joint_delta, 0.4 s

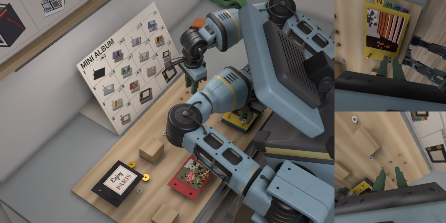R joints 139 18 -104 84 -74 84 -3, 558 -73 103, 0 -1 -100, 91 -41 1, 27. L joints 127 -2 -91 107 94 -88 19, 342 -89 65, 2 1 -100, -100 0 -2, 15. Torso joints 324. Base. Camera 15 846 1224, 37 -53 -76, -82 -58 0

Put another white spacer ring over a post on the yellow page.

L484499482501479512502495 B500500500
